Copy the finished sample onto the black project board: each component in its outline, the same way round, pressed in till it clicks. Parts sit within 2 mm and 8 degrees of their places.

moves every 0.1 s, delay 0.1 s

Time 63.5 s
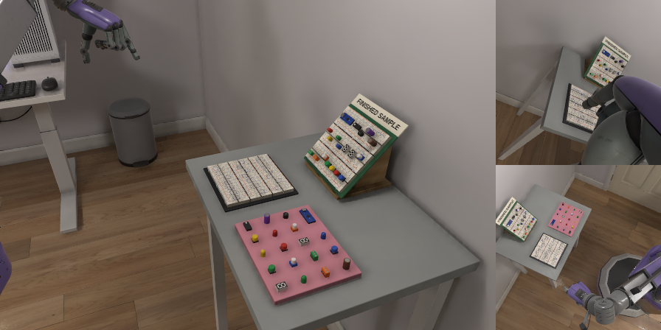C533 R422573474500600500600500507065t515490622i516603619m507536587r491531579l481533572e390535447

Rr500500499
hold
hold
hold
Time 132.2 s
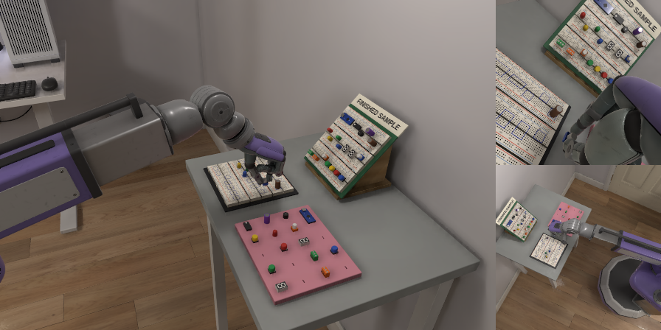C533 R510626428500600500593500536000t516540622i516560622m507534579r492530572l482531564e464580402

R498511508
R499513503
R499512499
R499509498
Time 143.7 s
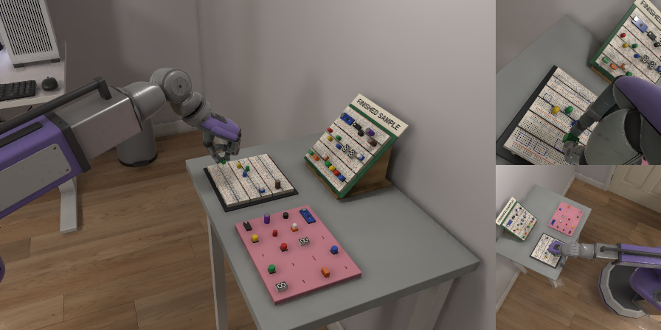C533 R485626450496600500595504531000t515537622i516558621m507534579r491530571l482531564e445579419

R488505517500500501500
R490507512
R495511506
R498514502501500500500
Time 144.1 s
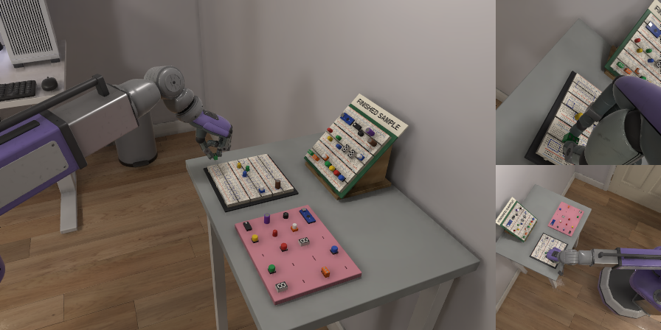C533 R481629457495600500595505531000t515537622i516558621m507534579r491530571l482531564e442580426

R500512499
R500508499
R500504499
hold
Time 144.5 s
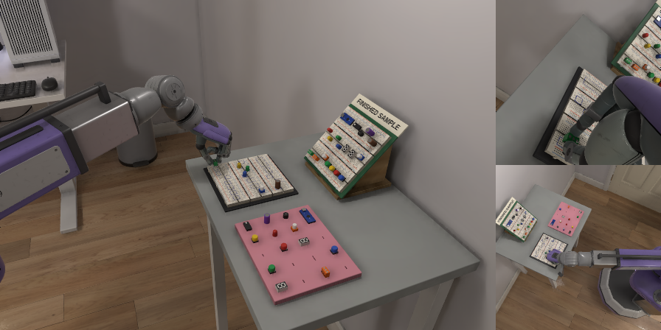C533 R481633457495600501595505531000t515537622i516558621m507534579r491530571l482531564e441584426

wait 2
R499500499500501500500
R499502499
R499504499
R500503499
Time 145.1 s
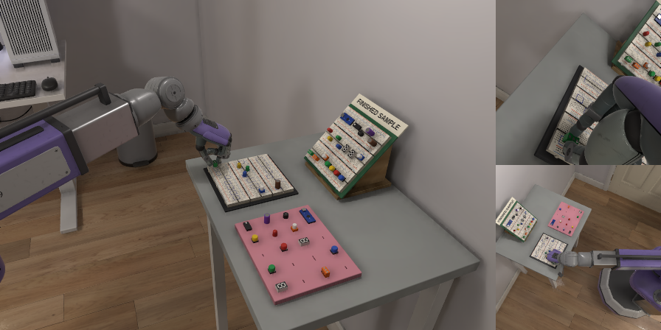C533 R480634457495600501595505530000t515537622i516558621m507534579r491530571l482531564e441585426

R500502499
hold
hold
hold
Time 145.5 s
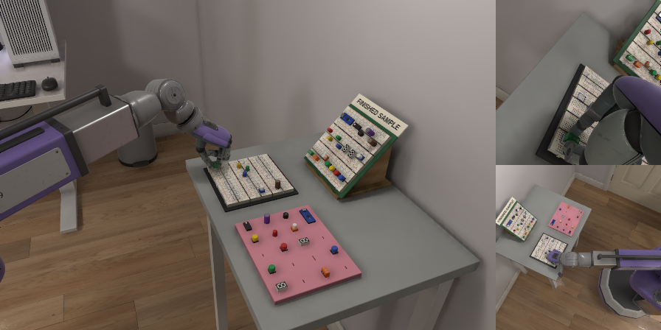C533 R480635457495600501595505530000t515537621i516558621m507534579r491530571l482531564e441586426

R500499499
R500498499
R500498499
hold
R500500499
R500502499
hold
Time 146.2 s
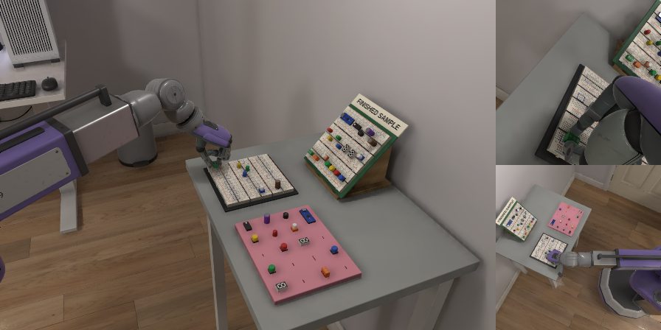C533 R481635457495600501595505530000t515537621i516558621m507534579r491530571l482531564e441586426

hold
hold
R500500499t502508497i501494498m500500499l501500500
R500501499t502509497i501493498m500499496r500499496l501500498
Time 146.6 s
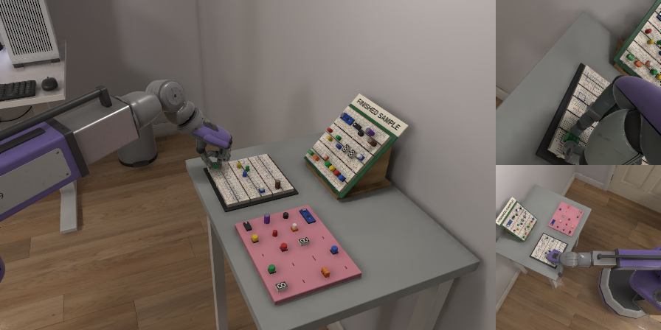C533 R481636457495600501595505530000t515537621i516558621m507534579r491530571l482531564e441586426

R499502499i501492498l501500496
R499502499m500499496r500499496
Rt501508497m500499496r500500496l501500497
Rm500499496r500500496l501500497
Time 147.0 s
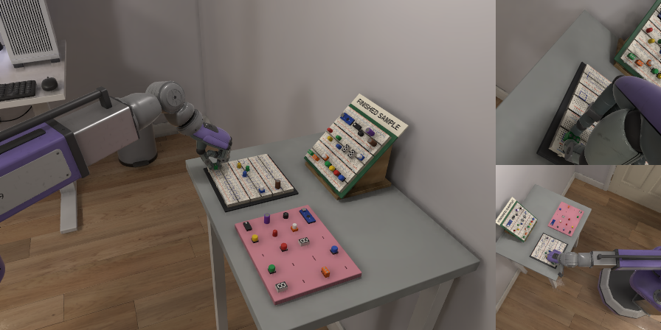C533 R481637457495600501595505530000t516538621i516558621m507533575r492529568l483531560e441587426

hold
Rm500500497r500500497
hold
Rt500504499i500496499m500500499r500500499
R500499499t500501500i500501500m500500502r500500501l500500501
Rt500499500m500500502
hold
Rt500499499i500501500
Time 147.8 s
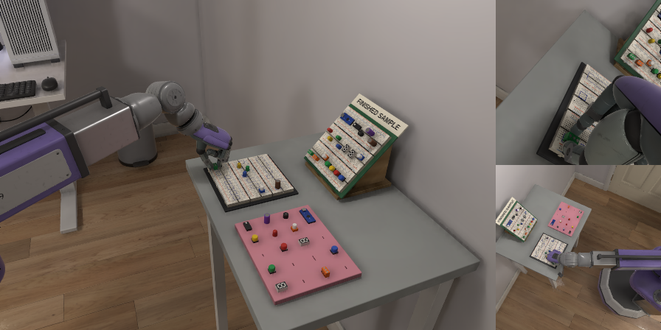C533 R481636457495600501595505530000t515536622i516559622m507532572r492529565l482531558e441587426

hold
R500495499t500495500i499505501m500500501
R499488499t500491501i499509501m500501507r500500504l500500502
R501480497t500491501m500502510r500499506l500499506
R504474493m499503511r499502509l500501510
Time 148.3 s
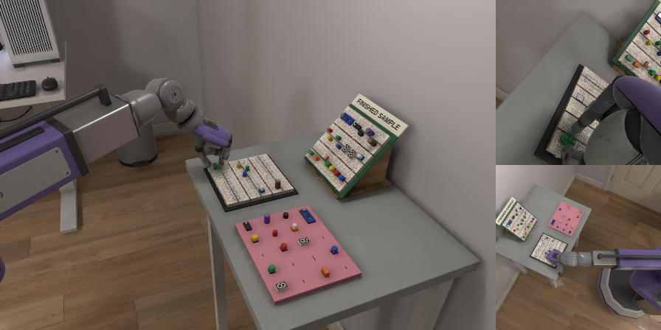C533 R481634457495600501595505530004t515530622i515566623m507533576r492529568l482531559e441586426

R511475482t500498500r499502508l500501509
R519483468500499499500m500502505
R526491457r500501502
R529496453499499499500r500501501l500501502
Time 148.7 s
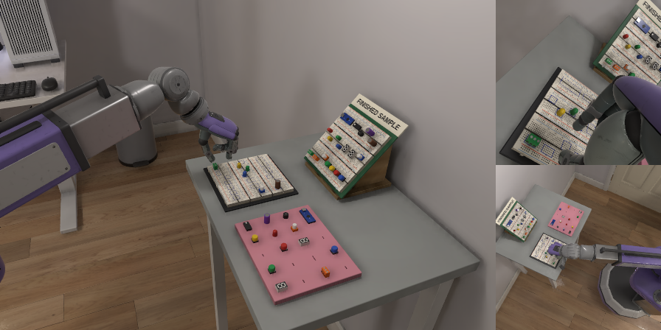C533 R486626448496600501595504531010t515527622i515568623m506535586r491531577l482531568e444579420

R530498452499499499500l500501502
R530499451l500501502
R530499451500499499500
R530499452500499499500
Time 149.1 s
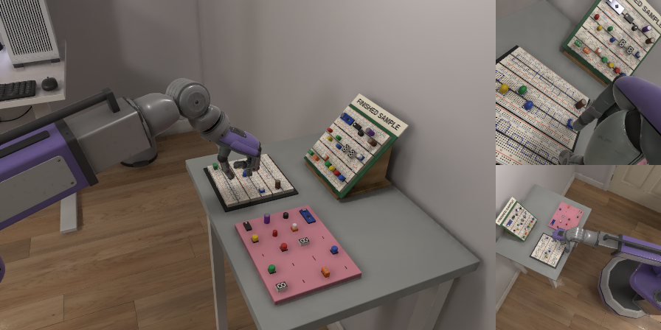C533 R499625429496600500595504532011t515527622i515568623m507536586r491532578l482532570e454578404

R530499451
R530499451499499498500
R530499452
R530499451
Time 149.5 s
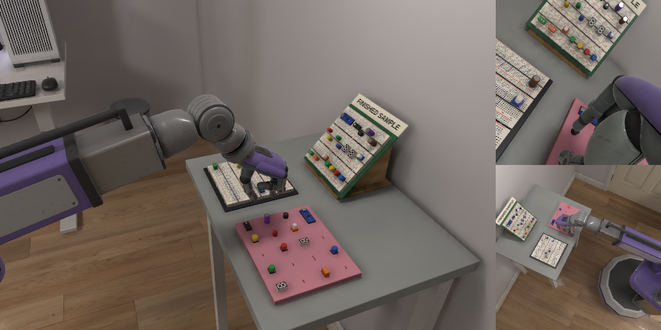C533 R512625410498600500594502534011t515527622i515568623m507536586r491532578l482532570e464578388

R530499451500499499500
R530499451
R529499452
R529499452499500499500
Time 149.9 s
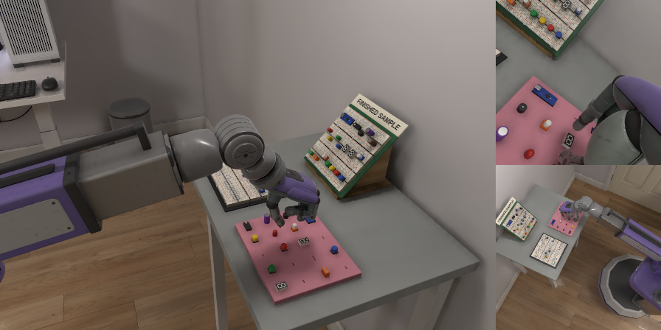C533 R524625391498600500594502535011t515527622i515568623m507536586r491532578l482532570e475578373

R526501457499499498500
R523505462
R516510472
R510515483
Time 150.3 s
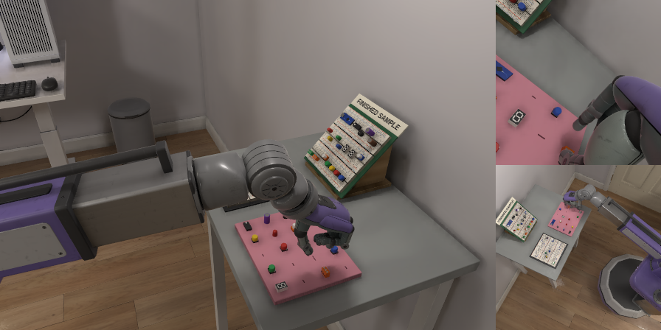C533 R535627375500600500593500536011t515527622i515568623m507536586r491532578l482532570e485579358

R504515491
R501512496
R499507499
hold
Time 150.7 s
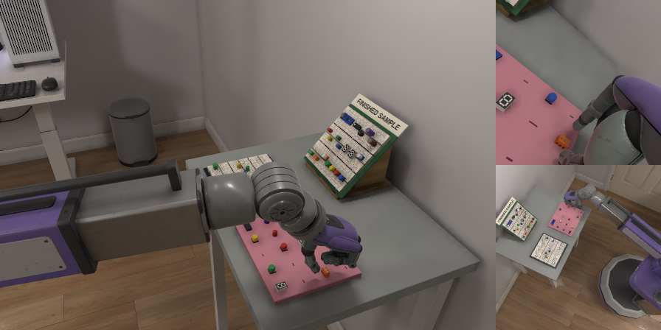C533 R537633372500600500593500536011t515527622i515568623m507536586r491532578l482532570e488584355

hold
hold
R500502500
R500505500501499500500
R500506500
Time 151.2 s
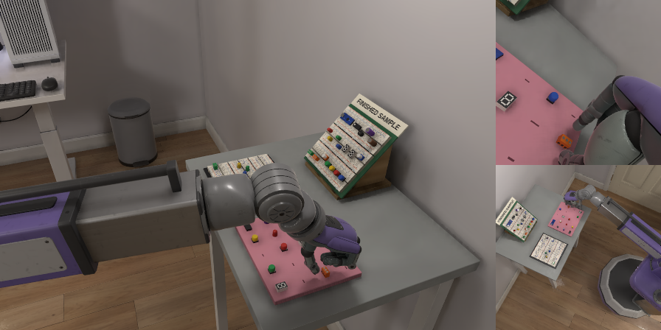C533 R537633372500600499593500536011t515527622i515568623m507536586r491532578l482532570e488585355

R499506499
R499504499
R499502499
hold
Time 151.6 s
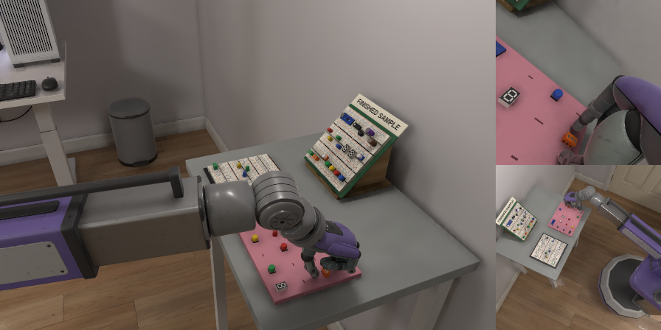C533 R537636372500600500593500537011t515527622i515568623m507536586r491532578l482532570e488588354

Rt500503500i500495499
Rt500507500i501494499
Rt500510500
Rt500504500i501496499
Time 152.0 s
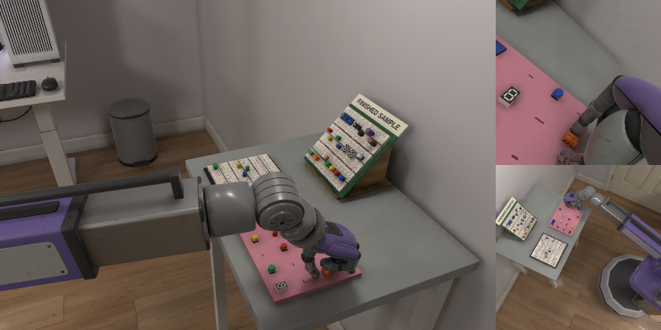C533 R537636372500600500593500537006t515529622i516564622m507536586r491532578l482532570e488588354

Rt500504500i500496499
Rt500501499i499505501
Rt501505498i500502501m500499497r500499497l501500498
Rt500501500i499506501m500501500r500500499l500500501
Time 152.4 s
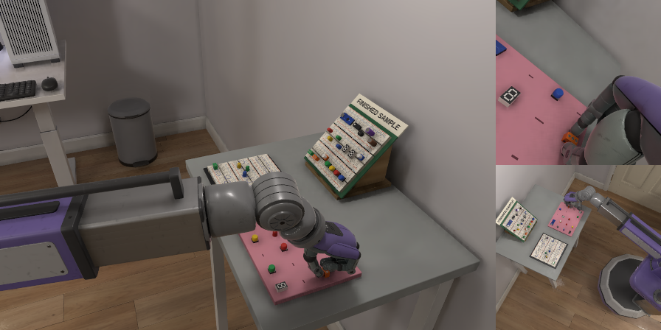C533 R537636372500600500593500537000t515536622i516561622m507536586r491532578l482532570e488588355

Ri499500500
Rt499499501i500497499r500500501
Ri501495499
Ri500499500
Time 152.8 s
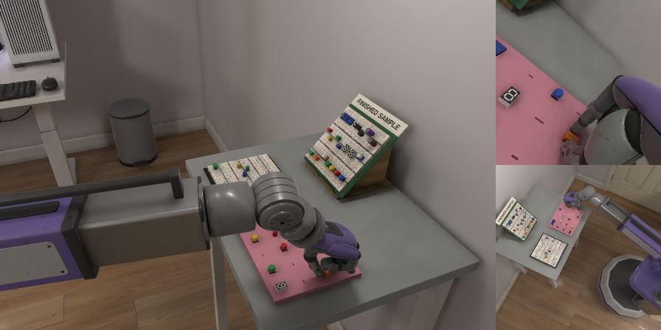C533 R537636372500600500593500537000t515537622i515564622m507537586r491532578l482532570e488588355

Ri500498500
Rt500501500i499505501r500500499
Rt501507498i501497500m500499499r500499497l501500498
Rt500501500i500498499m500500501r500500499l501500500
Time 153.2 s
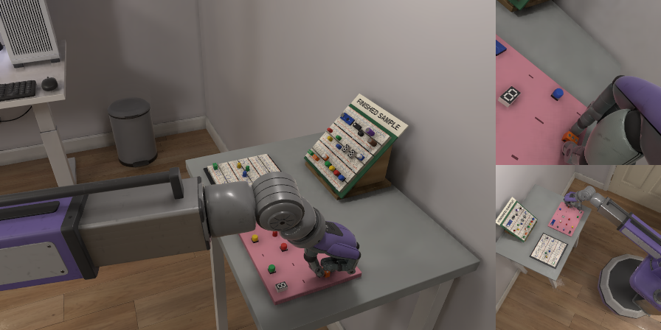C533 R537636372500600500593500537000t515537622i516562622m507537586r491531579l482532571e488588354

Ri501495499
Rt500501500i500498500m499500500
Rt501508497i501495499m500499497r500499497l501500498
Rt501513495i501491498m500498496r500499496l502499496
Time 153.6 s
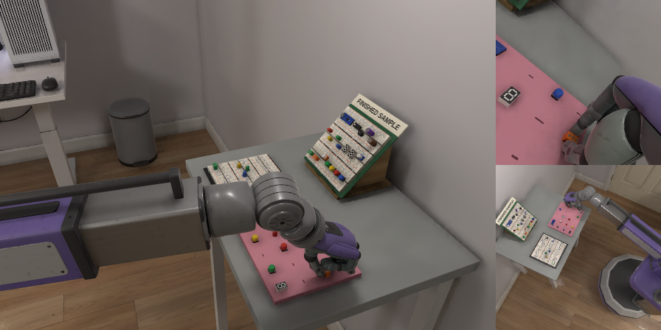C533 R537636372500600500593500537000t515538622i516560622m506537587r491532578l482532570e488588354

Rt501511495m500498496r500499496
Rt501511496i501490497m500498496r500499496l502499496
Rt501509497i501492498m500498496r500499496l501499496
Rt501508498i501493499m500498496r500499496l501499496
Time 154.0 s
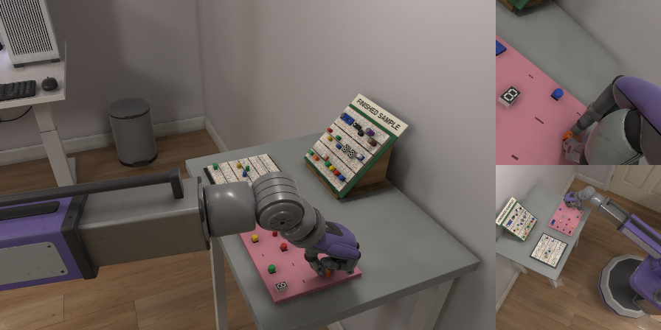C533 R537636372500600500593500537000t515540621i516559622m506535583r492530574l483531566e488588355

Rt501511496i501491498m500499496r500499496l501500497
Rt501508497i501494498m501499496r500499496l501500497
Rt501507498i501496499m501499496r500499496
Rt501506498i501496499m500499496r500500496l500501499
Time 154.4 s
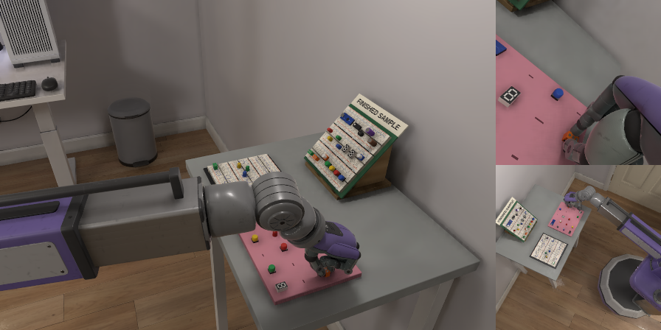C533 R537636372500600500593500537000t515540621i516559622m506534579r492529570l484530561e488588354

R499497500t500505498i500496499l500501501
R499494500i500496499r500501499l500501502
R499492499i500497499m500500501r500501500l500501503
R500492499t500504499r500500501l500501503
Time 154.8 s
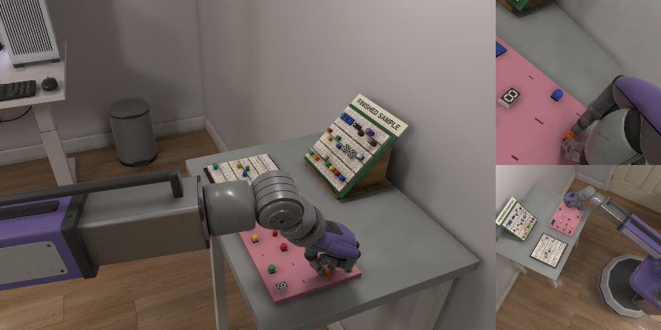C533 R537635372500600500593500537000t515540621i516560622m506533575r492529568l483531560e488587355

Rm500501502l500500503
Rm500501502r499500501l501500503
hold
Rm500500502
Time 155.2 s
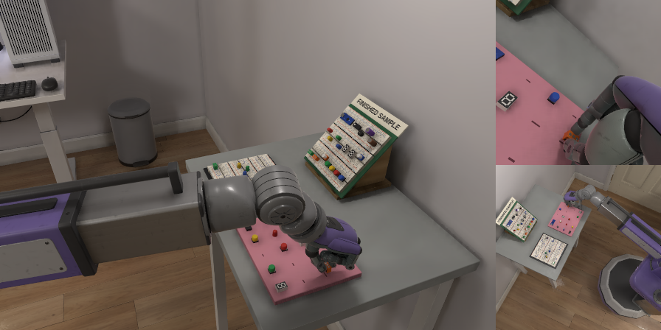C533 R537634372500600500593500537000t515540622i516561622m506534577r492529570l483531562e488586355

hold
R499497499r500501500l501500502
R499494499
R499490499
R499486500
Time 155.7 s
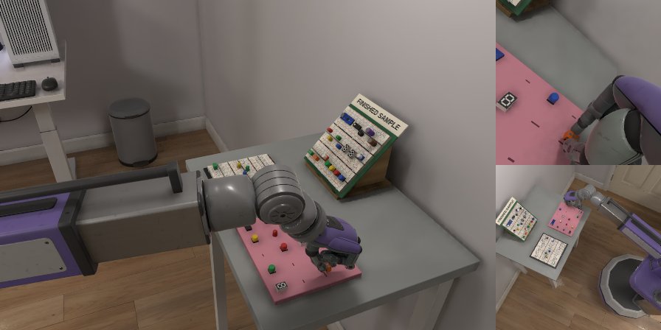C533 R537633372500600500593500537000t515540622i516561622m506534578r492530572l483531564e488585355

R498484501
R496486504
R493490509
R489493514
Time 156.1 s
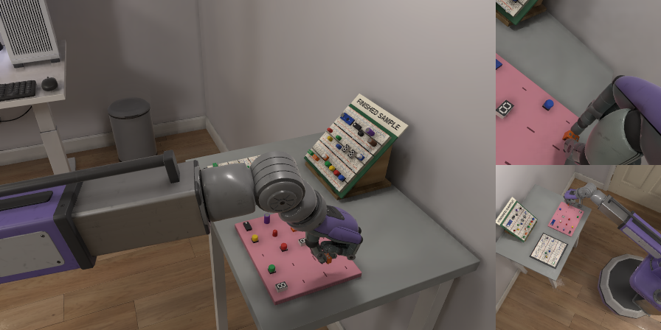C533 R537628373500600500593500537000t515540622i516561622m506534578r492531572l483531564e487581355

R485495520
R482496525500501500500
R478497531
R474499536
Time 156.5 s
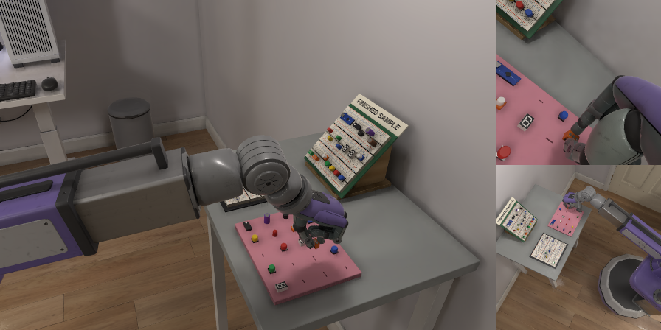C533 R531626380500600500593500536000t515540622i516561622m506534578r492531572l483531564e482579362

R471499541
R469499545
R468499547
R467499547
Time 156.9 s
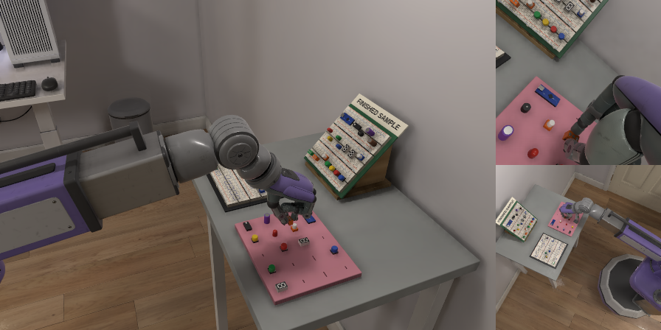C533 R520625397500600500593500536000t515540622i516561622m506534578r492531572l483531564e472579375

R467499547501501500500
R467499546
R467499547
R467499547
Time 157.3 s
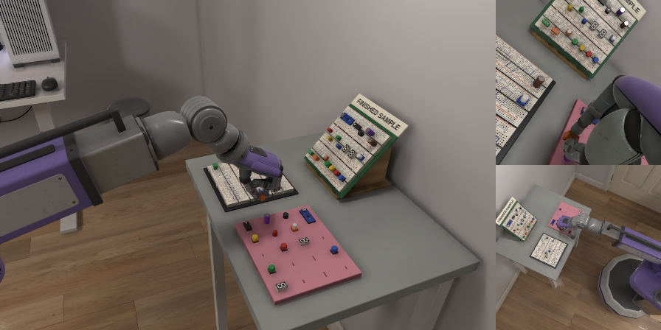C533 R507626416500600500594500534000t515540622i516561622m506534578r492531572l483531564e460579391

R469499546
R470499544
R473499539500501501500
R476500534
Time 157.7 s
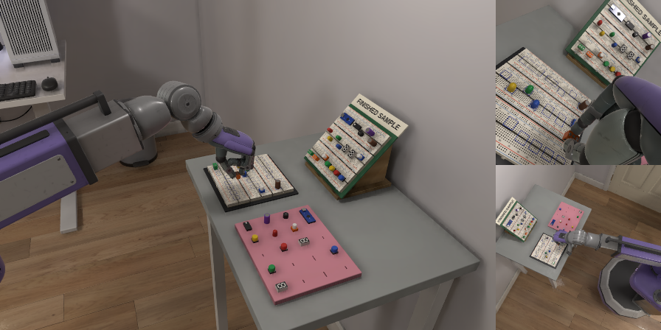C533 R494626435500600500594500534000t515540622i516561622m506534578r492531572l483531564e449579406

R479501529
R483502524
R487504518
R490506513501500500500
